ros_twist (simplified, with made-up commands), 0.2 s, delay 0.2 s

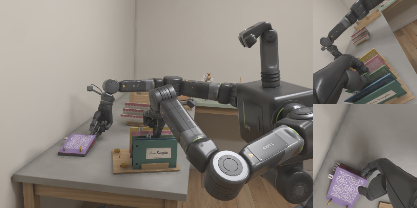R 725 -282 52, 43 70 -57, -16 -56 -81, 27, tips 15 26 124, 24 68 126, 6 68 125, -10 41 62, -22 40 56. L 471 -34 123, 1 -19 -98, -2 98 -19, 0, tips 15 -42 123, 24 -54 125, 7 -54 125, -9 -41 63, -21 -39 56. Base. Camera 633 942 477, -15 -96 -23, -99 15 4

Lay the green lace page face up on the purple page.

right_twist: {linear: {x: -0.049, y: -0.015, z: 0.194}, angular: {x: -0.10, y: -0.29, z: 0.16}}
right_gripper: {position: 0.028}
right_thumb: {thumb_x: 0.000, thumb_y: 0.000, thumb_z: 0.000}
right_index: {index_x: 0.000, index_y: 0.000, index_z: 0.000}
right_middle: {middle_x: 0.000, middle_y: 0.000, middle_z: 0.000}
right_ring: {ring_x: 0.001, ring_y: 0.001, ring_z: 0.005}
right_little: {little_x: 0.000, little_y: 0.000, little_z: 0.000}
left_twist: {linear: {x: 0.000, y: 0.001, z: 0.128}, angular: {x: 0.00, y: 0.00, z: 0.00}}
left_gripper: {position: 0.000}
left_thumb: {thumb_x: 0.000, thumb_y: 0.000, thumb_z: 0.000}
left_index: {index_x: 0.000, index_y: 0.000, index_z: 0.000}
left_middle: {middle_x: 0.000, middle_y: 0.000, middle_z: 0.000}
left_ring: {ring_x: -0.005, ring_y: 0.000, ring_z: -0.008}
left_little: {little_x: -0.004, little_y: -0.004, little_z: -0.005}
cmd_vel: {linear: {x: 0.000, y: 0.000}, angular: {z: 0.00}}
